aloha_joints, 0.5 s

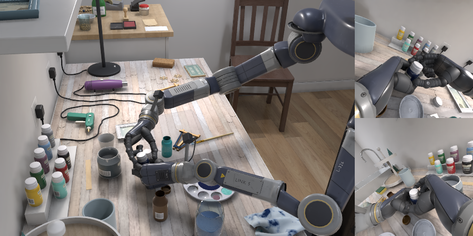R joints 22 57 -62 43 124 -51 -18, 645 -4 100, -24 88 -42, 95 31 11, 30, tips 17 17 125, 15 80 126, 6 43 74, -10 41 65, -22 40 59. L joints 28 46 -80 71 -1 -16 121, 654 -22 59, 33 -85 -41, -94 -35 -5, 0, tips 24 -38 120, 23 -56 123, 6 -51 121, -10 -44 55, -22 -41 51. Torso joints 499. Camera 693 847 768, -14 -84 -53, -99 16 2
[0.493, 0.804, -1.405, 1.235, -0.011, -0.277, 2.116, 0.00, 0.024, -0.038, 0.120, 0.023, -0.056, 0.123, 0.006, -0.051, 0.121, -0.010, -0.044, 0.055, -0.022, -0.041, 0.051, 0.385, 0.993, -1.078, 0.752, 2.168, -0.888, -0.312, 0.31, 0.017, 0.017, 0.125, 0.015, 0.080, 0.126, 0.006, 0.043, 0.074, -0.010, 0.041, 0.065, -0.022, 0.040, 0.059, 0.499]

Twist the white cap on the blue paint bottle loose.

[0.494, 0.811, -1.410, 1.238, -0.003, -0.283, 2.116, 0.00, 0.024, -0.078, 0.095, 0.019, -0.034, 0.113, 0.005, -0.037, 0.112, -0.010, -0.043, 0.055, -0.021, -0.041, 0.052, 0.417, 1.021, -1.099, 0.809, 2.133, -0.874, -0.234, 0.30, 0.012, 0.016, 0.124, 0.015, 0.074, 0.125, 0.006, 0.043, 0.073, -0.010, 0.040, 0.066, -0.021, 0.039, 0.060, 0.499]
